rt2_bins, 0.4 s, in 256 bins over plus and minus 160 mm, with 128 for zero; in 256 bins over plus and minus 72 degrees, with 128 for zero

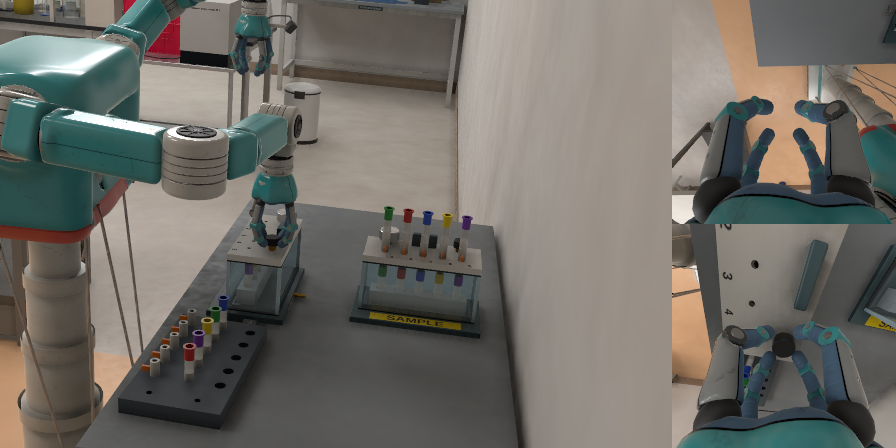R 439 -97 969, 0 -1 -100, 79 -61 1, 32, tips 0 -23 123, 23 0 124, 0 22 123, -23 0 123. L 321 439 1169, -1 0 -100, 62 -78 0, 36, tips 0 25 123, 25 0 123, 0 -25 123, -25 0 123. Base. Camera 564 -1541 1555, -1 93 -36, 100 4 8

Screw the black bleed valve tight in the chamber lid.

0 128 128 128 128 129 208 191 128 128 128 128 128 128 128 128 128 128 128 128 128 128 128 128 128 128 182 128 128 128 128 128 128 128 128 128 128 128 128 128 128 128
